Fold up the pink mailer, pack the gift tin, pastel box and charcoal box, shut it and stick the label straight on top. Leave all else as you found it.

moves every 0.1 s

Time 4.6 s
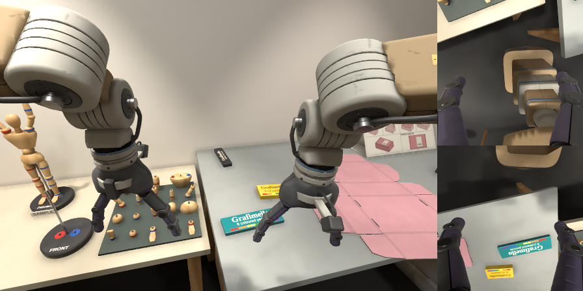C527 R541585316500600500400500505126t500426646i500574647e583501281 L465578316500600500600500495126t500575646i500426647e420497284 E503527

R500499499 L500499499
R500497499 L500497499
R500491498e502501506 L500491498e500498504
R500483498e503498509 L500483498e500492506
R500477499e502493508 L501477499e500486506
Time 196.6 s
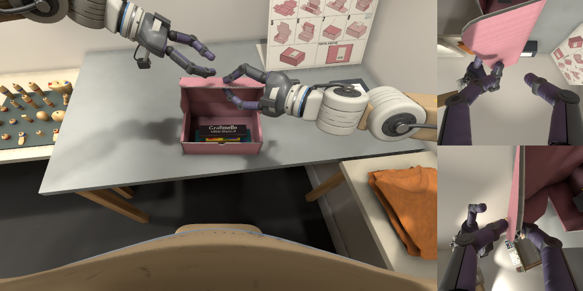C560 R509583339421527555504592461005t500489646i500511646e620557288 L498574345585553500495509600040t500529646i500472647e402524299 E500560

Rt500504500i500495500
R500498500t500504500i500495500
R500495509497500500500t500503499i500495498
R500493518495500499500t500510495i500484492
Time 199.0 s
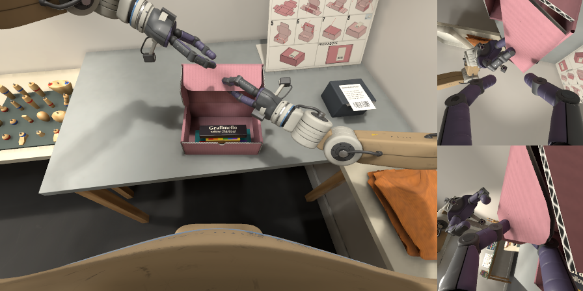C560 R509593350421499561516596523000t500493645i500507646e612573287 L498578355585550484499532595040t500529646i500472647e417529306 E500560

L501518516488502500500
L500525508
L500530500498500500500
L498525497
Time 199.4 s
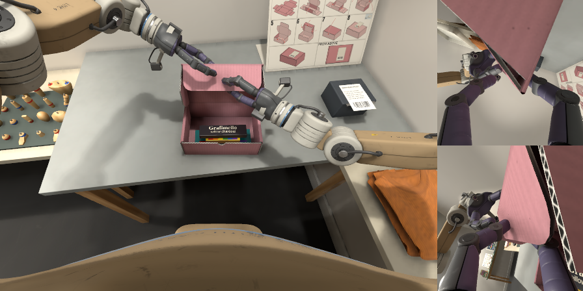C560 R509593350421499561516596523000t500493645i500507646e612573286 L499589358584549478501540591040t500529646i500472647e432540308 E500560

L498519496
L499510496
L500503497500499500500
Rt500519490i500470482 Li500501500
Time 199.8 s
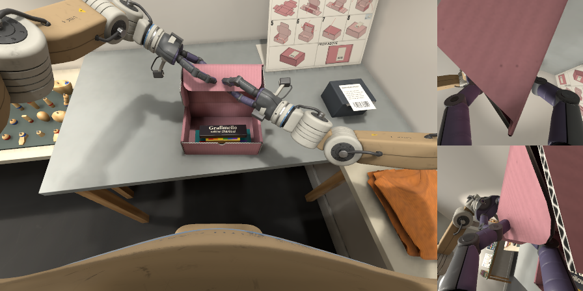C560 R509593350421499561516596523000t500494645i500507646e612573287 L499593358585549478500540591041t500529646i500471647e433544308 E500560

hold
R500502498t500514493i500477487 L499499497501500500500t500498500i500502500
R500503494503500499500t500505498i500492496 L499501494504500500500t500499500
R500505489507501499500t500499500i500501500 L499502488508500500500i500503500
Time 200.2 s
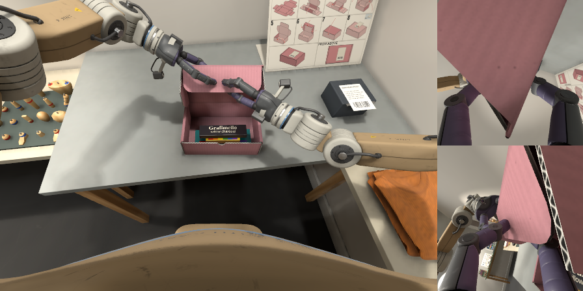C560 R509594349421497561517595526000t500493645i500508647e612573286 L499594357585549480500537593040t500527646i500470647e430543308 E500560

R500507486510501500500t500497500i500503500 L499502485510500500500
R500507486512500500500t500495500i500504500 L499502485512500500500i500504500
R500507487512500500500t500486500i500514499 L499503485512500500500
R500507488512500500500t500485500i500512500 L499503486512500500500
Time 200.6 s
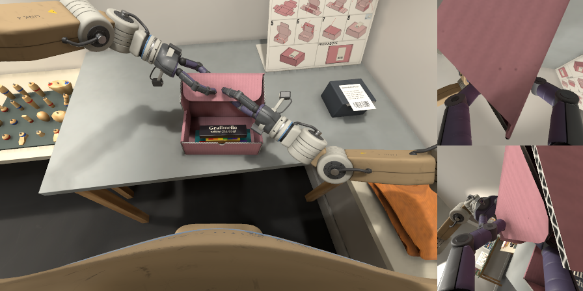C560 R510597344421488560517590541017t500482646i500516646e610579283 L499595351585552488500521598040t500528646i500471647e416538306 E500560

R500506489510500500500t500491500 L500503488510500500500i500505499
R502506489508500500500t500498500 L500503490508500500500
R512512480502501501500 L500502493506500500500
R526518470494501501500 L499501496504500500500i500505499
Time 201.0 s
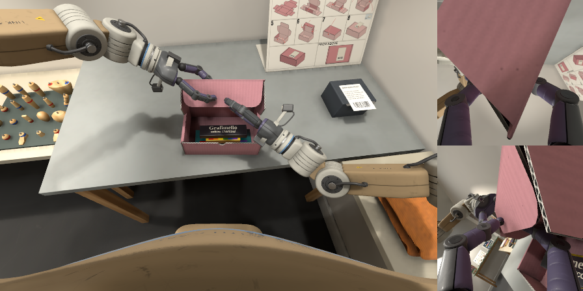C560 R513602337421483560517587547028t500477646i500522647e610583279 L499597348585553494500511599040t500528646i500471647e410537304 E500560

R540512471483502501500 L500501497503500500500
R547502480473503502500 L500501497i500506499
R543496489466504502500e544460485 L499501496503500500500
R534494496464504502500e536456490 L499502495505500500500
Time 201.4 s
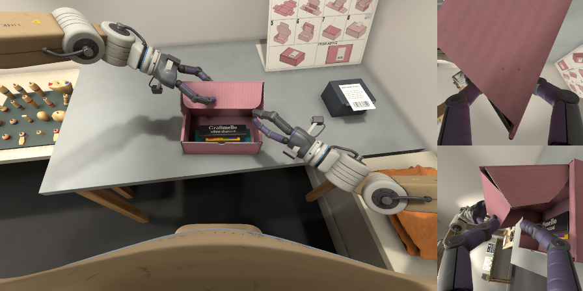C560 R531604331425507565516598508028t500477646i500522647e627573270 L498597347585553497500506600039t500528646i500472647e408537304 E500560

R527493500463504502500e529454494 L499503494506500500500t500500499
R524492502462504503500e523454495 L499504493507500500500
R523493502462504502500e517455497 L499505491509500500500
R524492503461505502500 L499506489511500500500
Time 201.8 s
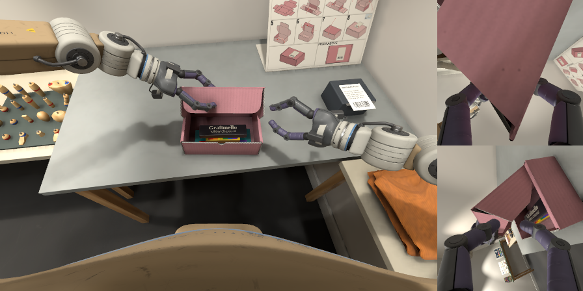C560 R541602331428538557512589455028t500477646i500522647e637555267 L498599344585553503500495600039t500529646i500473647e404537302 E500560

R523493503461505502500 L499509488513500500500i500505499
R521494504462504502500 L499510488514500500500t500499500
R520494505461504501500 L499511488515500500500
R519494505463504501500 L498512488515500500500
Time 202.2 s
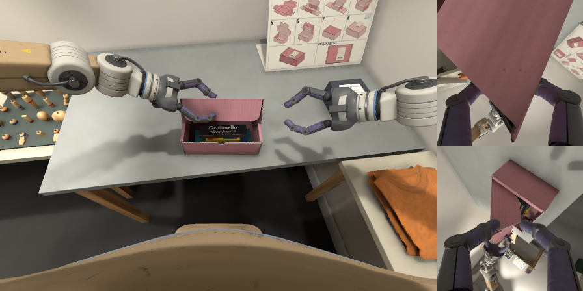C560 R550601332429560538506558419028t500477646i500522647e639543269 L499603340585552512500478597039t500529646i500473646e399539300 E500560

R511495503476503501500 L499511490513500500500
L499511491513500500500t500498501
R498498499 L499510492512500499500i500503500
L499509493510500499500
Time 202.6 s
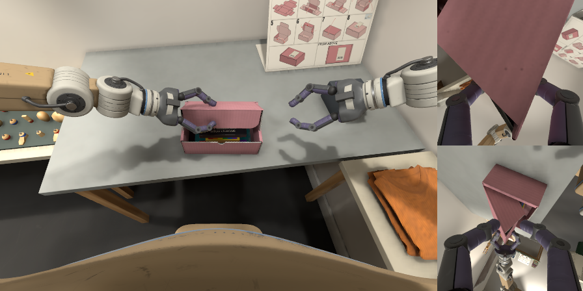C560 R553600333430566527503540408028t500477646i500522647e637540272 L498608336585548522500459591039t500529647i500473647e396544298 E500560

L500506496506500500500
L500502498t500497499
hold
hold
R511500500492507507500 L499506496507501500500i500504499
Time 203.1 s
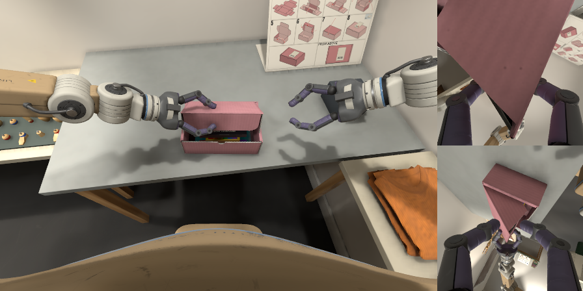C560 R553600333430566527503540409028t500477646i500522647e637540272 L498609336585548524500456590039t500528646i500472647e396545297 E500560

R524501501484515514500 L499513493514501500500
R530501501480519517500 L500518492518501500500
R530501502480520518500 L500517492517500500500t500497499
R529501502480519518500 L499510494505499501500
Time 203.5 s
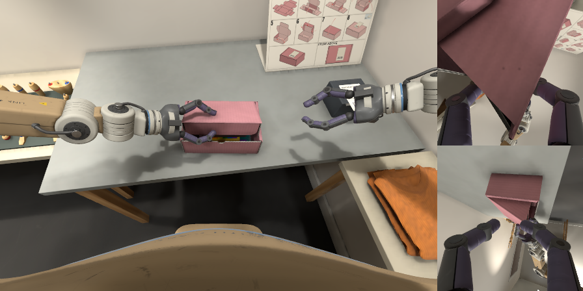C560 R563601334423557529474513404028t500477646i500522647e641543264 L498615334585542532501437578039t500528646i500473647e395553295 E500560

R529501502481519518500 L499503495491498503500e505492505
R529501502481519518500 L500499497484498504500e508483509
R529502502480519517500 L500499496482498505500t500496499
R528501501481519517500 L499499497482498504500
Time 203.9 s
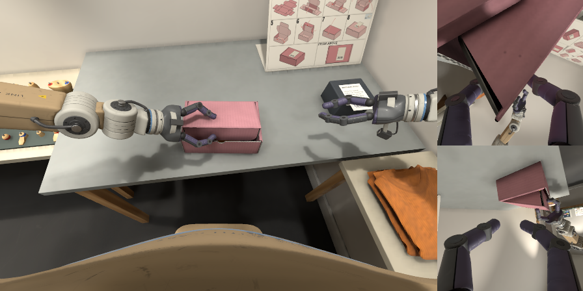C560 R576602336419546536450477417028t500477646i500522647e643544257 L498616332582551526502452588041t500529646i500472647e397548297 E500560

R527501501481519517500 L499500497483498504500i500505499
R528501501481519517500 L499501496483499503500
R528501502480519518500 L499502497482499502500t500495499i500506499
R528501502480520518500 L499505497481500501500
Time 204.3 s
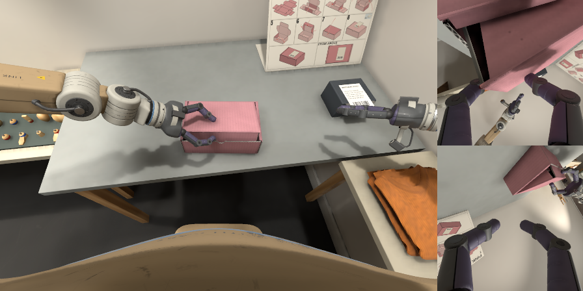C560 R588603337420537547441442444028t500477646i500522647e644545252 L498617331579559514501476597040t500529646i500472647e400544299 E500560

R527501501481520518500 L499507497481500501500i500505499
R528500501481520517500 L499509497482500501500
R528500501480519518500 L500511497483500500500
R528501502480519518500 L499507497489500500500i500499500
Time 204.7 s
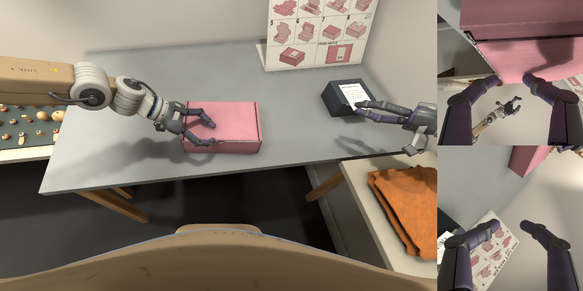C560 R600603338426533559448417480028t500477646i500522647e645545248 L498621330579562498501501600032t500526645i500477646e404546301 E500560

R527501502480519518500 L499499499i500497501
R527500502481519517500 L494484505500501504500t500500501i500496501
R528500502481520517500 L488468514502501508500e503466504
R527502502481520517500 L480468525503500513500t500502500e509458506
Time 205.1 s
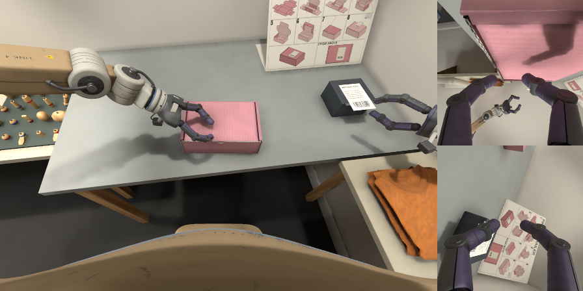C560 R613604340435533569470406518028t500477646i500522647e646544245 L496615333575566496501504600035t500525646i500473647e405540302 E500560

R525508504481518517500 L474481533504500517500t500503500
R518524510486514513500 L471489538504501520500
R510536515491509508500 L473491537504501519500
R503528511 L482494524503500512500
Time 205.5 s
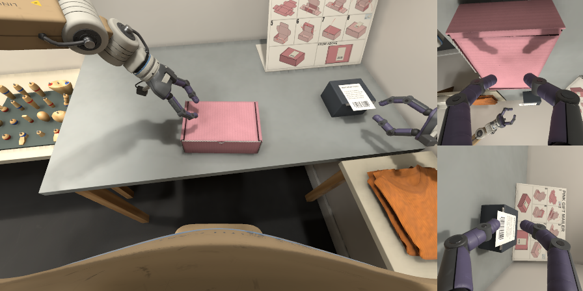C560 R621614344443537573494409541028t500477646i500522647e644550249 L484610347556583499501500600038t500528646i500473647e413527305 E500560

L493497508502500505500
R497498498500501500500
hold
hold
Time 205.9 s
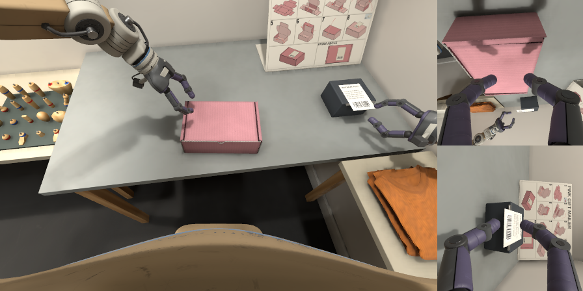C560 R621617345444537574496409542028t500477646i500522647e644552250 L483610350553585501501498600038t500528646i500473647e415525305 E500560

hold
L499499499
R499498499
R500497500
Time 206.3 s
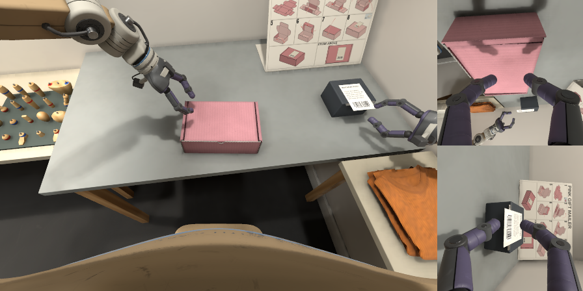C560 R621617345444537574495409542028t500477646i500522647e644552250 L483610350553585501501498600038t500528646i500473647e415525305 E500560

L498499499
R499498499
hold
L499498498
R499502502
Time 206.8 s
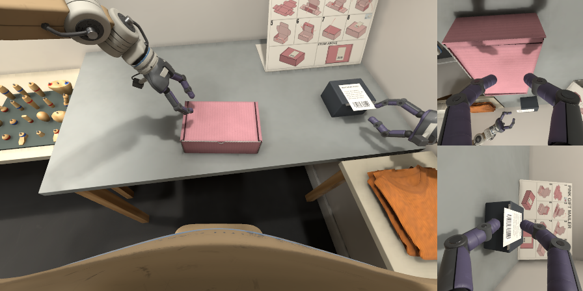C560 R621617345444537574495409542028t500477646i500522647e644552250 L482610350553585501501498600038t500528646i500473647e415525305 E500560

R499509507
R499513512500499500500 L499499499
R499514514
R498511516
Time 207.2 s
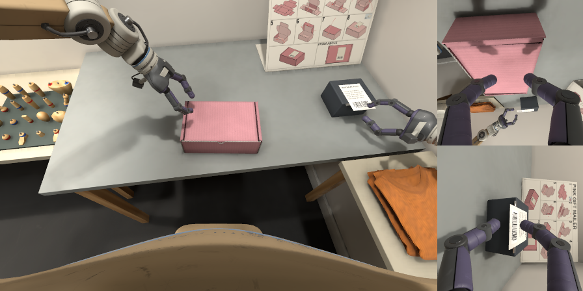C560 R621623351443537573495409542028t500477646i500522647e641558256 L482610350553585501501498600038t500528646i500473647e415525305 E500560

R497506517
R497501514
R498499507
R499498501
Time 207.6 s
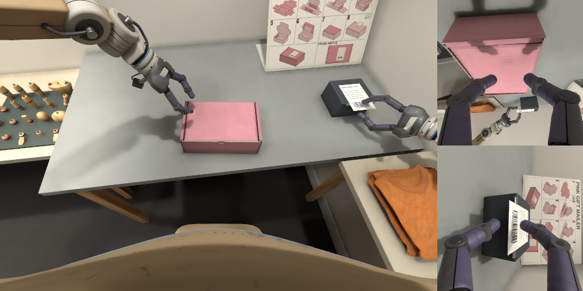C560 R621624356443537573495409542028t500477646i500522647e638561261 L482610349553585501501498600038t500528646i500473647e415525305 E500560

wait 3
Rt500504501i500495500 Lt500495500i500505500
R499498499
Rt500505500i500495500 Li500505500
Rt500506500i500495500 Lt500495500i500505500
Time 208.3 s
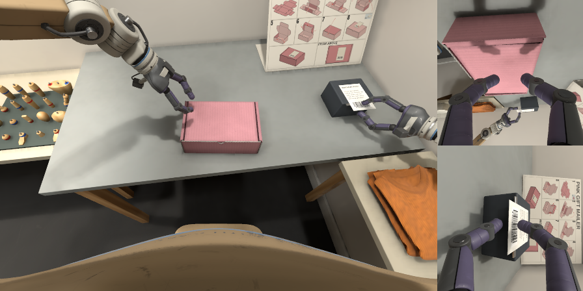C560 R621624356443537573495409542020t500481646i500518647e638561261 L482610350553585501501498600029t500523646i500477647e415525305 E500560

Rt500506500i500495500 Lt500499500i500503499
Rt500505500i500495500 Lt500495499i500508498
Rt500506500i500494500 Lt500499500i500503499
Rt500506500i500494500 Lt500495499i500508498
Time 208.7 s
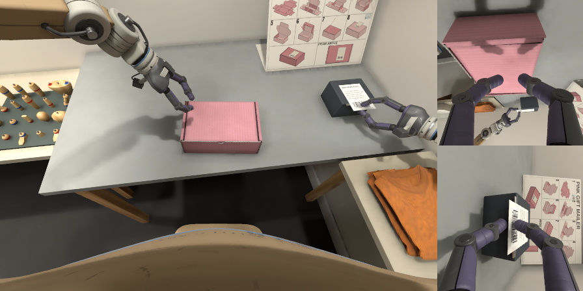C560 R621624356443537573495409542007t500488646i500512647e638561261 L482610349553585501501498600019t500519645i500483645e415525305 E500560

Rt500506500i500494500 Lt500499500i500501500
Rt500505500i500494500 Lt500500501i500497501
Rt500503498i500494497
Rt500506496i500489494
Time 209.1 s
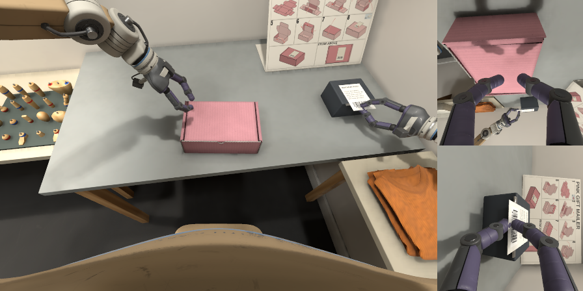C560 R621624356443537573495409542000t500493647i500509648e638561261 L482610350553585501501498600019t500519646i500483646e415525305 E500560

Rt500510494i500483491
Ri500485492
Ri500484492
hold
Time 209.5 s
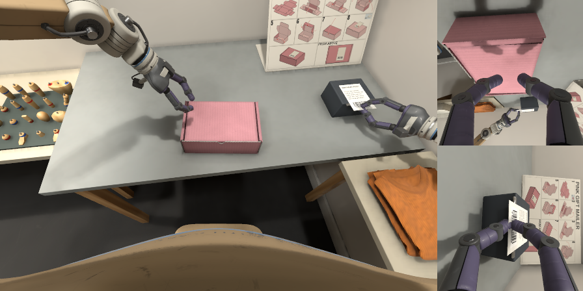C560 R621624356443537574495409542000t500494645i500508646e638561261 L482610349553585501501498600020t500519646i500482646e415525305 E500560

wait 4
R499498499
R500493498
R500487498
R500480497
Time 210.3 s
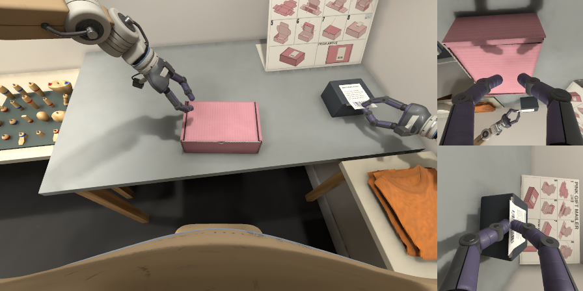C560 R621622356443537573495409542000t500494645i500507646e638560260 L483610349553585501501498600020t500519646i500482646e415525305 E500560

R499473496
R496460496
R489452496
R471460493500501499500
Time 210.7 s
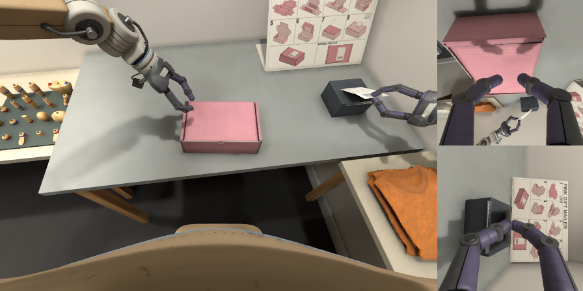C560 R619608355444537574495409542000t500495645i500507646e643550254 L482610349553585501501498600020t500519646i500482646e415525305 E500560

R454475490
R445488489500501500500
R442495488500501501500
R440498488500502501500
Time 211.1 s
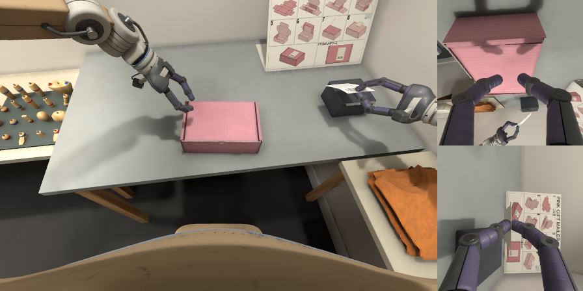C560 R599602351446538575496410543000t500495645i500507646e645546249 L482610350553585501501498600020t500519646i500482646e415525305 E500560

R440498488501502500500
R442498488e495510515
R441498488500501500500e493512520
R443498488500502500500
